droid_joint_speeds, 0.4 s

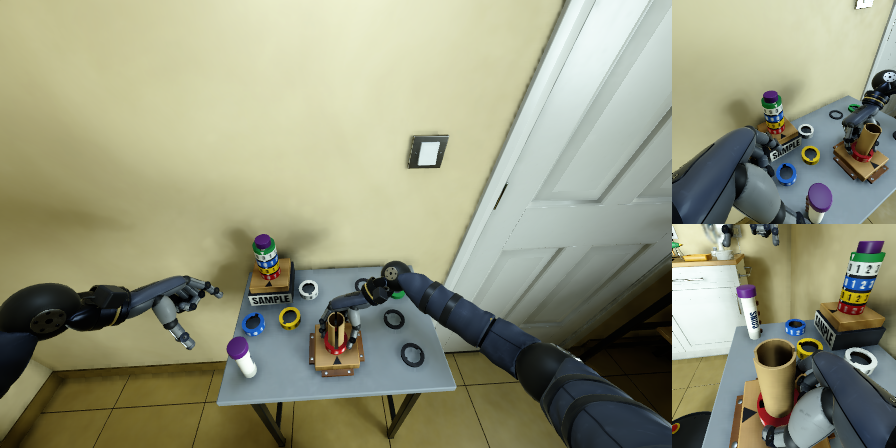R joints 40 26 -58 77 96 -66 -26, 446 -22 45, -54 26 -80, 43 90 0, 37, tips 16 10 125, 15 79 125, 6 45 62, -10 42 56, -22 42 51. L joints -4 59 4 128 76 -62 29, 421 239 219, -10 -49 -86, -98 21 0, 64, tips 15 7 124, 15 -99 125, 6 -44 74, -10 -40 67, -22 -39 60. Torso joints 743. Base. Camera 135 -5 684, 76 -4 -64, -6 -100 0

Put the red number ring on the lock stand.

[0.00, 0.00, 0.00, 0.00, 0.00, 0.00, 0.00, 0.53, -0.004, -0.026, 0.000, -0.001, 0.031, 0.001, 0.000, 0.000, 0.000, 0.000, -0.002, 0.003, 0.000, 0.000, 0.000, 0.00, 0.00, 0.00, 0.00, 0.00, 0.00, 0.00, 0.51, 0.000, -0.023, 0.002, 0.000, 0.026, 0.003, 0.000, -0.001, -0.003, 0.000, 0.002, -0.002, 0.001, 0.001, -0.003, 0.000, 0.000, 0.000, 0.000]
